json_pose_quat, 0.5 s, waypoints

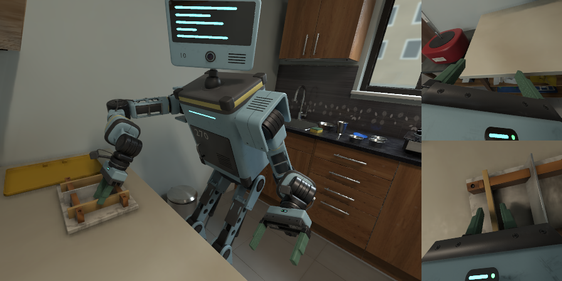R 566 -58 861, 54 -1 -84, -2 -100 0, 36. L 308 471 890, 90 15 -41, -4 -91 -42, 110. Base. Camera 710 636 1300, -66 -69 -31, -74 67 7
{"right": {"position": [0.566, -0.058, 0.861], "rotation": [0.002, 0.959, -0.010, 0.284], "gripper": 0.036}, "left": {"position": [0.308, 0.471, 0.890], "rotation": [0.172, -0.830, 0.130, -0.514], "gripper": 0.110}, "base": [0.000, 0.000, 0.000]}

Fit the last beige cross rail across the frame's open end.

{"right": {"position": [0.545, -0.081, 0.933], "rotation": [0.001, 0.962, -0.007, 0.273]}}
